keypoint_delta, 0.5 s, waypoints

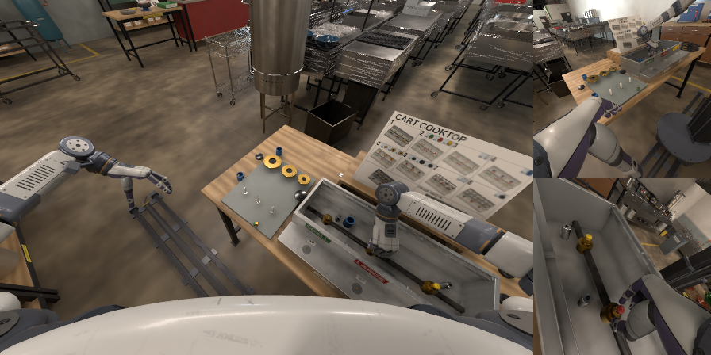R 398 662 198, -1 100 1, -5 1 -100, 15, tips 15 26 124, 15 68 125, 6 43 74, -10 40 66, -21 39 59. L -391 513 316, 23 87 -44, -88 0 -47, 96, tips 15 12 123, 21 -106 124, 4 -106 125, -13 -107 122, -28 -104 102. Base. Head 0 52. Camera 1524, 0 79 62, 100 0 0

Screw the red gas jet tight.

R499501501493500488513500511t500507500i500492500m500500500r500500500l500500500 L500500500500500499500500500 B500500500
